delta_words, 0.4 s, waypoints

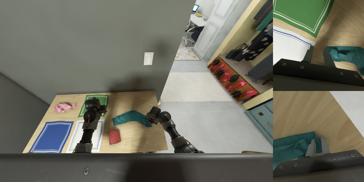R 131 838 289, -2 100 2, 86 2 -50, 18. L -291 729 325, -3 99 14, 97 0 23, 33. Base. Head 0 52. Camera 1632, 0 79 61, 100 0 0

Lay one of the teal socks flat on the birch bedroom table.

R left 7 down 1 away 4 tipaway 0 close 12 L right 0 B500500500
